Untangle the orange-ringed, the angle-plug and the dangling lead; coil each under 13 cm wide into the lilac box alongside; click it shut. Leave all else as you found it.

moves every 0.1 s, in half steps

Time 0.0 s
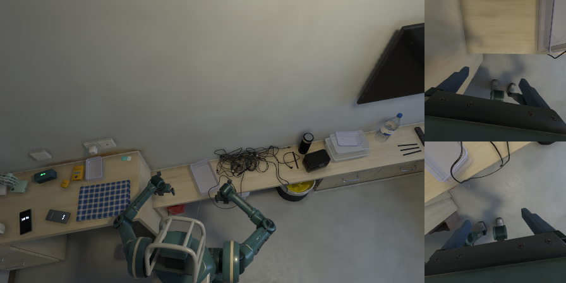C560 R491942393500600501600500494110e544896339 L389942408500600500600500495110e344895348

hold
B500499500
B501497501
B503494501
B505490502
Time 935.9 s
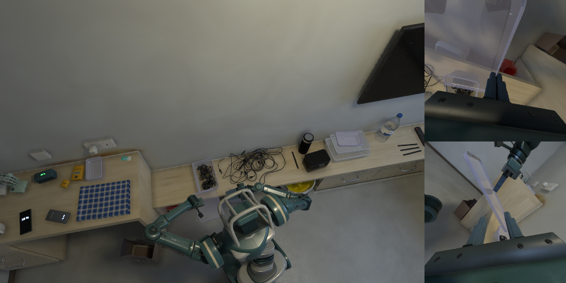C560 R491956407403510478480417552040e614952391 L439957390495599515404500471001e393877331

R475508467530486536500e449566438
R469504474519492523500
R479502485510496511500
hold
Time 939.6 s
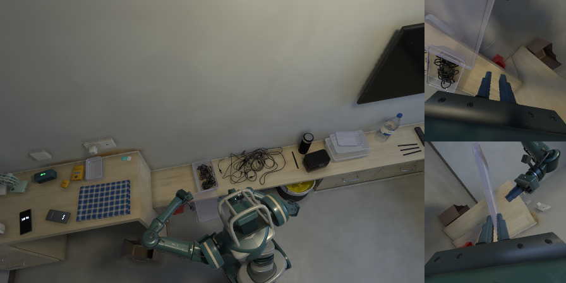C560 R475957398404496471493408538009e597966385 L423945394492599513414500448018e391875322

R502492507462502489500e512488519 L427502540499456498500
R502488511443504482500 L447516549498450493500
R502488511437504481500 L466524558498448489500
R502488511436502483500 L481530561497446485500
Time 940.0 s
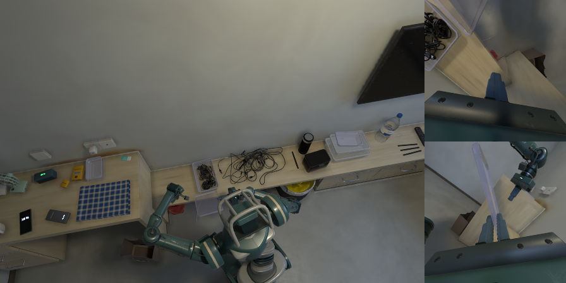C560 R476955400403497475485427567009e600963390 L408947404493599508440503420000e392876329

R503488511434502482500 L486532565498446483500
R503488511435504480500e519472542 L487532563497446485500
R504488509437504481500e517466547 L487532563497446485500
R502488509437504481500e516464545 L486532565497444485500
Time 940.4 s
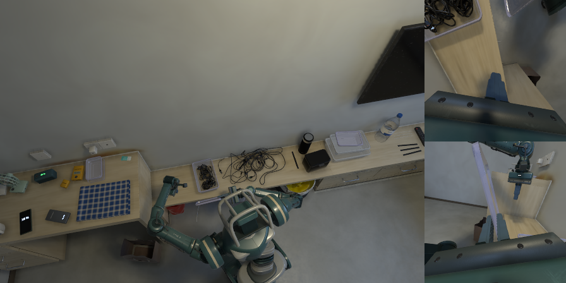C560 R476953402402499478480468592009e603958398 L405954417503600505477506403000e396882342

R502490511437504481500e510464544 L486530565497446485500
R500490516435504480500e507464547 L486530565497446485500
R496494526434502482500e501466548 L485532564497446485500
R489498538436502483500e491470547 L484532566497446485500
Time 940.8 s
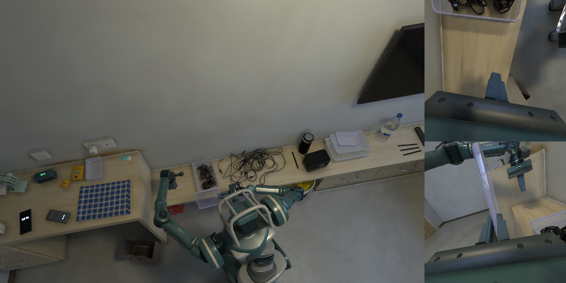C560 R476951406402502480481515597009e605950407 L402961430512599506517504401000e402890354

R482504555435504480500e481476545 L484532568497444485500
R478506565435504480500e475482543 L487524552499456487500
R475508568437504481500 L494510525501478494500
R475508570437504481500 L496500507
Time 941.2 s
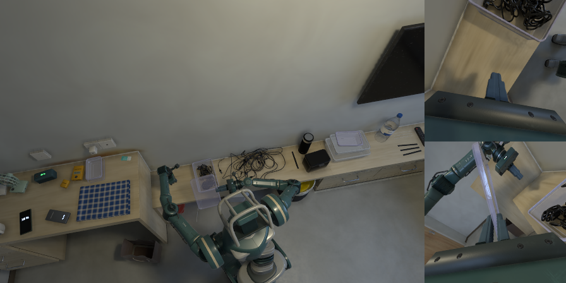C560 R472952417402506481487555583009e600946416 L400965441519598509544499410000e410898365

R475512570437504481500
R477516569441504482500
R477518569448504483500
R479522569456502487500
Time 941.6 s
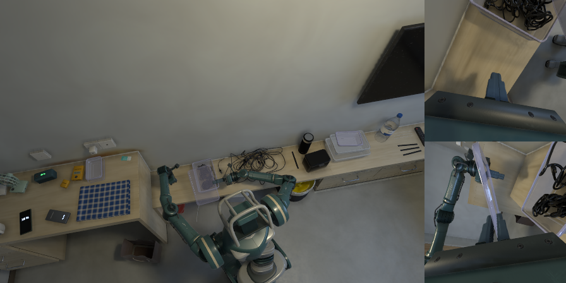C560 R467955433403511479500588548009e592944423 L400965441519598510545500411000e410898365

R479526569462502489500
R481530570465502490500e456498520
R481532570465504490500
R481534571465504490500
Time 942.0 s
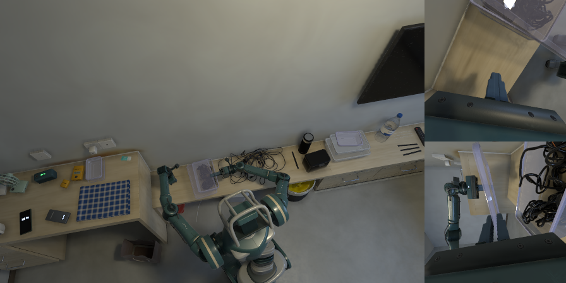C560 R463961448403512477507597522009e583944427 L400965441519598510545500411000e410898365

R481532570465502490500
R484524556473502491500e449508506
R491512527487502495500e473508500
L500500500
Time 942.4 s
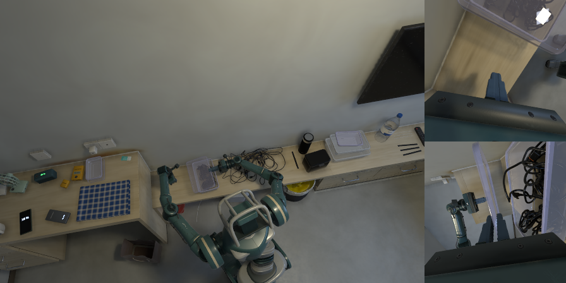C560 R460965458404513476513599503009e573945429 L400965441519598510545500411000e410898365

hold
R502502500
hold
hold
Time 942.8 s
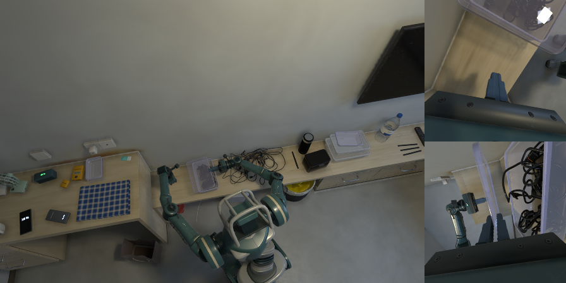C560 R460966458404514476513599504009e573946428 L400965441519598510545500411000e410898365

L530494511500504500540
L562488523500510500540
L579484529500512500540
L578486527500512500540
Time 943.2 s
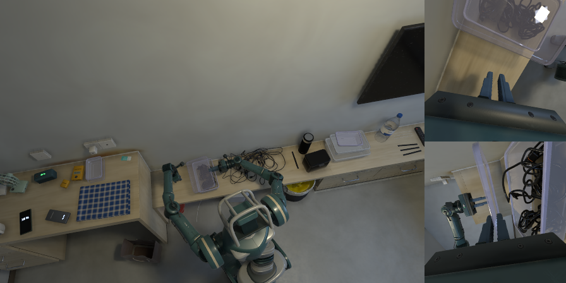C560 R460966459404514476513599504009e573946428 L410963445519598508540500408017e413897367

L576486527500512500540
L577486529500514500540
L577484529500514500540
L577484529500512500540
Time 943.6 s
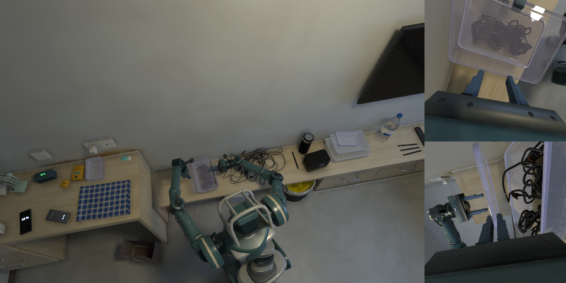C560 R460966459404514476513599504009e573946428 L426960450520598506531500405053e421895373

L577486529500512500540
L570488525500510500538
L546492515500508500500
hold
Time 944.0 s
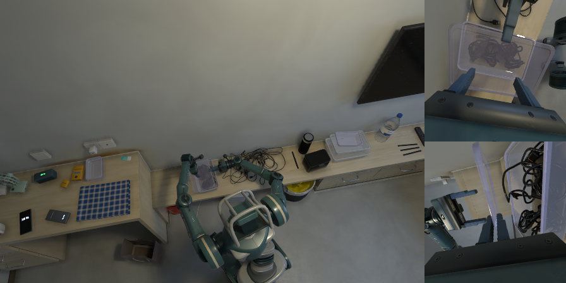C560 R460966459404514476513599504009e573946428 L440958455520598505524500403089e430895378

hold
hold
hold
R489514503
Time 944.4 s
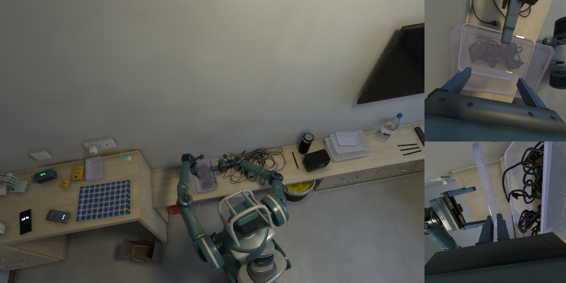C560 R460966459404514476513599504009e573946428 L440958455520598505524500403100e430895378

R478530505500502500500
R478536505500504500500
R486532505
R499526506
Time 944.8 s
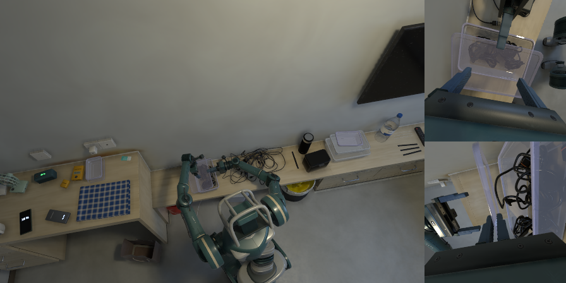C560 R456972460403514478513599503009e568948427 L440958455520598505524500403100e430895378

R507518504
R517514506
R519510505
R521510505
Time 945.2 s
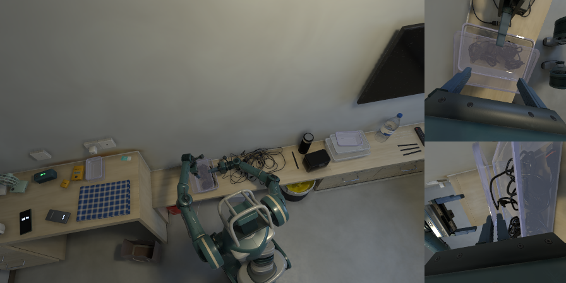C560 R459975461403514478513599503009e568949426 L440958455520598505524500403100e430895378

R521506505
R521506507
R521506505
R521508505
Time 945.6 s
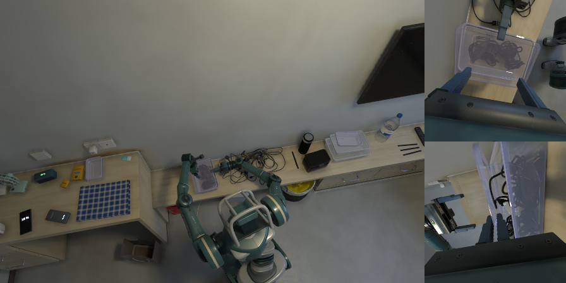C560 R463977462403514478513599503009e571950426 L440958455520598505524500403100e430895378

R519506505
R512504503
hold
hold
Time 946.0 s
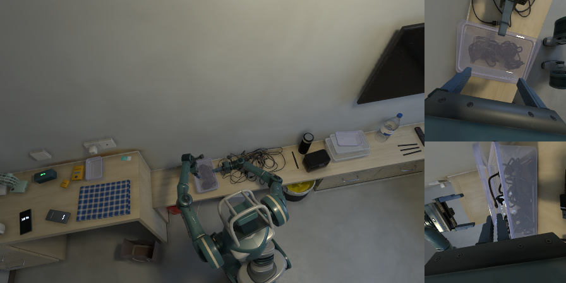C560 R466978462403514478513599503009e572950425 L440958455520598505524500403100e430895378

hold
R498474500
R499450498
R507440498
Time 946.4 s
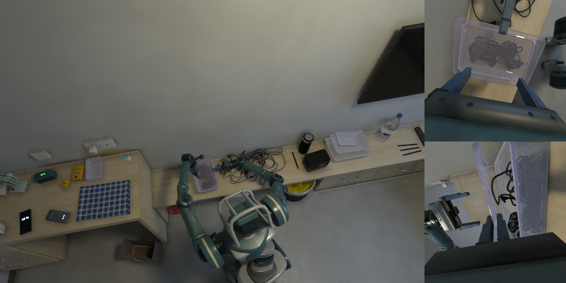C560 R466971462403514478514599503009e574948426 L440958455520598505524500403100e430895378

R516450500
R540466506
R564480509
R579492513
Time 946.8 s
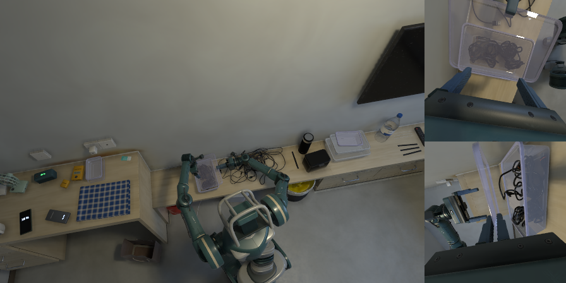C560 R476965463403514478514599504009e583945426 L440958455520598505524500403100e430895378

R581494513
R581494513
R584494512
R584494512e544494478
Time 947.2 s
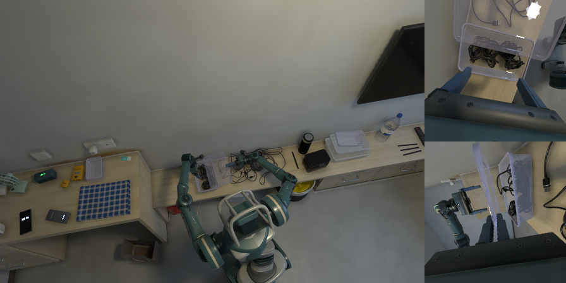C560 R491964466403514478514599504009e594942423 L440958455520598505524500403100e430895378

R577496512e537500476
R550498508e520504484
hold
hold
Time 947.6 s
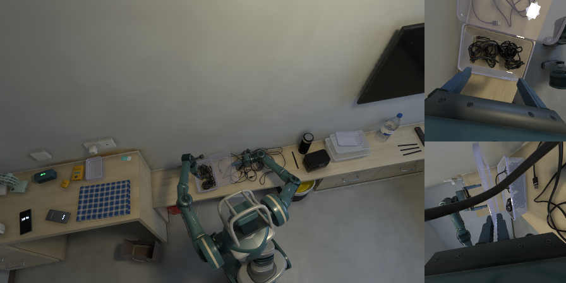C560 R502963467403514478514599504009e599942420 L440958455520598505524500403100e430895378

hold
hold
R496500501 L496500499500498500500 B500500498
R490500500500498500500 L491500496 B500500495
R484500498500496500500 L484500490500496500500 B500500492
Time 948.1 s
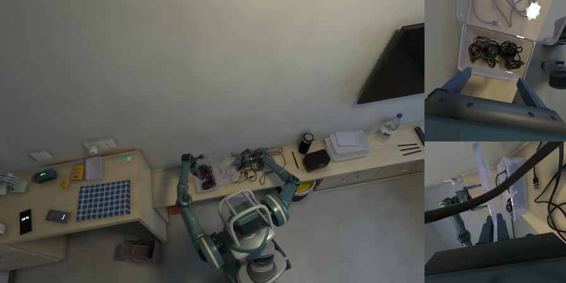C560 R501963467404514478514599504009e599943420 L440958456520598505524500403100e430895378

R476500496500496500500 L479500487500494500500 B500500489
R470498495500494500500 L473500483500494500500 B500500486
R466500496500494500500 L470500480500494500500 B500500483
R462500495500492502500 L466500477500492500500 B500500481
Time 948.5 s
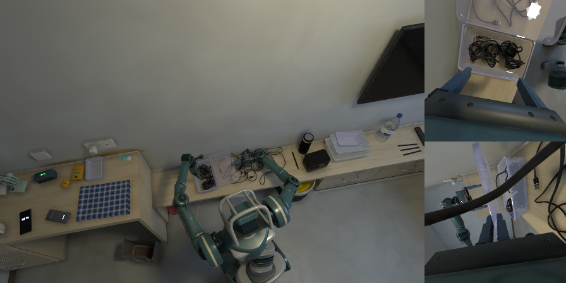C560 R501963467403514478514599504009e597944419 L440958455520598505524500403100e425894378

R459500492500492500500 L462500477500492500500 B500500479
R456498494500492500500 L461500474500492500500 B500500478
R456500494500492500500 L459500474500490500500 B500500477
R456500494500490500500 L459500474500490500500 B500500477
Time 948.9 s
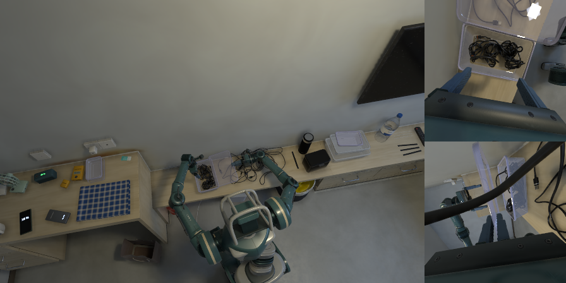C560 R501963467403514478513599503009e595945417 L440958455520598505525500403100e420891379

R454500493500490500500 L459500474500492500500 B500500477
R456500494500492500500 L461498474500492500500e467486476 B500500477
R458500494500492500500 L462500477498492500500e471488475 B500500478
R465498493500492500500 L466500477498492500500e475488477 B500500481
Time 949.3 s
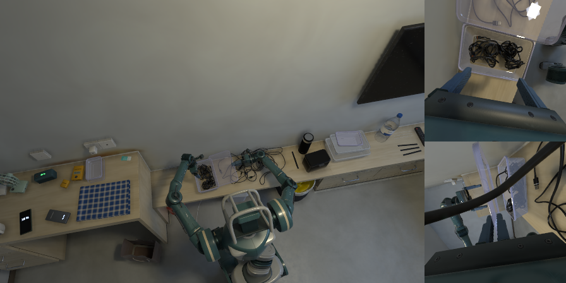C560 R501963467403514478513599504009e593946416 L440958456520598505524500403100e416889380

R468500494500494500500 L470502480500492500500e474494479 B500500483
R472500495500494500500 L475498484500494500500e478494480 B500500486
R478500499 L480498487500496500500 B500500488
R484500498 L486500490 B500500492
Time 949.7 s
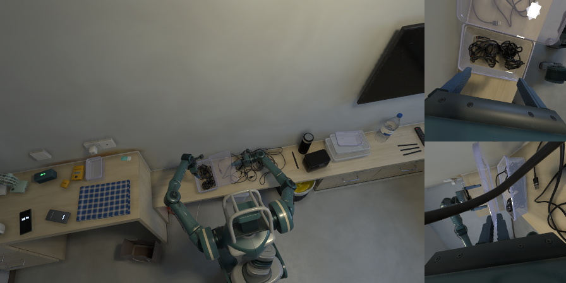C560 R501963467403514478514599503009e592946415 L440958456520598505524500403100e414888381

R492500500500498500500 L491500494500498500500 B500500495
R496500499
hold
hold
hold
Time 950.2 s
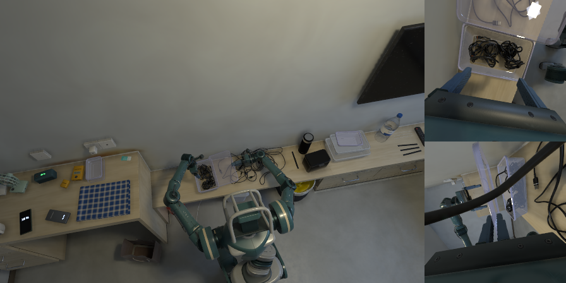C560 R501963467404514478514599503009e592946415 L440958455520598505524500403100e413887381

L502516511500500498510
L503532523
L505540530501500496500
L505538530
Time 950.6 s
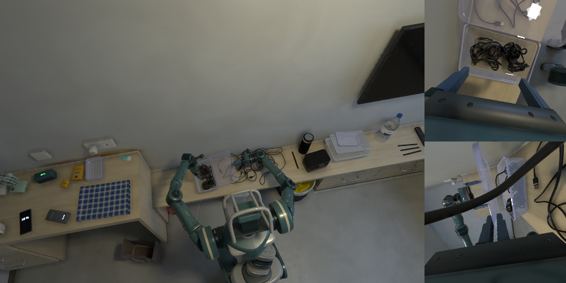C560 R501963467404514478514599503009e592946415 L441963459522597505524500403110e416892384

L503538530501500496500
L504538528
L502524517
hold
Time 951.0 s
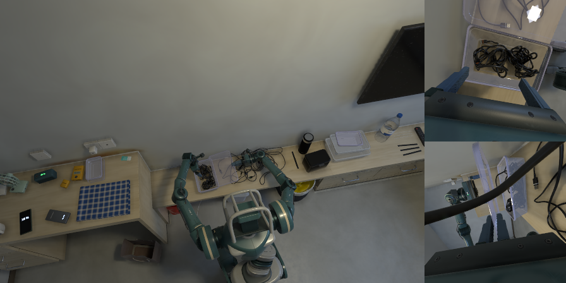C560 R501963467404514478514599503009e592946415 L441970464523597505524499403110e423899389

hold
hold
L495512503500500502500
L491524504499500504500
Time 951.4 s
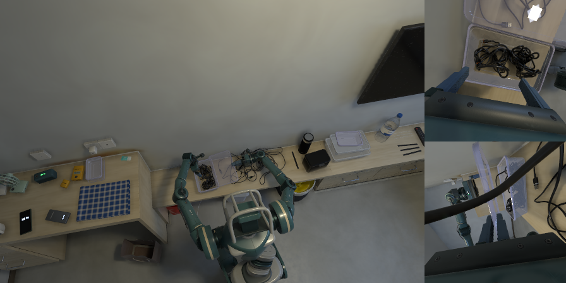C560 R501963467404514478514599503009e592946415 L441971465523597505524500403110e423900389

L489530503499500504500
L489526503499500504500
L491518502
hold
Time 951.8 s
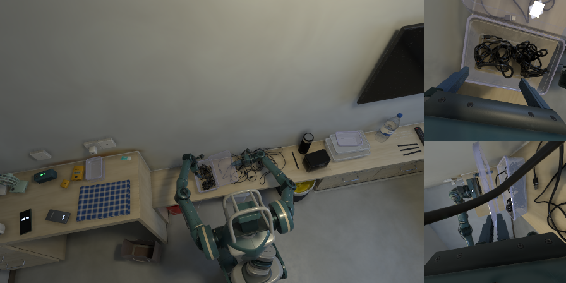C560 R501963467404514478514599503009e592946415 L439976465521598505524500403110e426903390

hold
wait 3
L500504500
L500510500
L500514498
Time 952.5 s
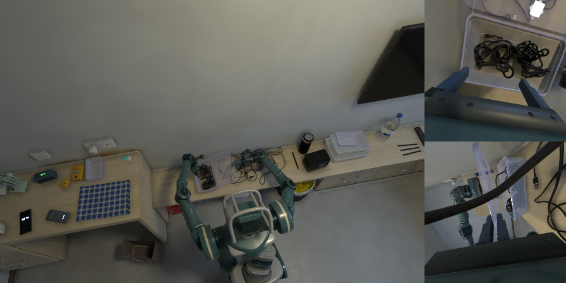C560 R501963467404514478514599503009e592946415 L439977465521598505524500403110e426904390

L500512498
L500510500
L500512502
L500512500
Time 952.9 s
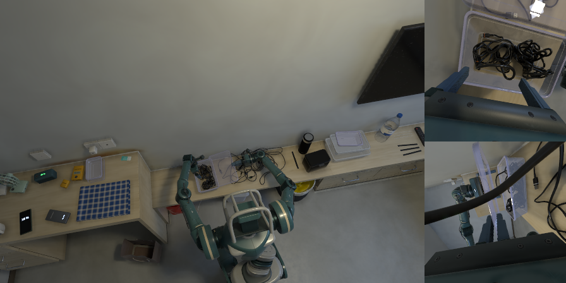C560 R501963467404514478514599503009e592946415 L439980465521598505524500403110e426905391

L500512500
L500512500
L500512500
L500512500
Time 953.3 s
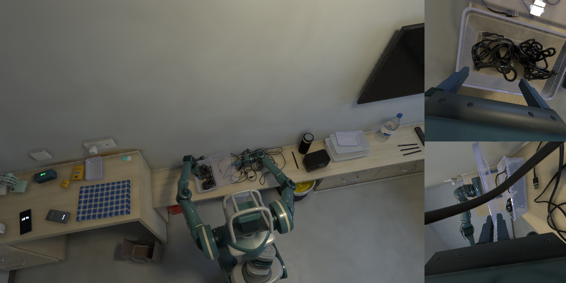C560 R501963467404514478514599503009e592946415 L439982465521598505524500403110e427907391

L500512500
L500512500
L500512500
L500512500
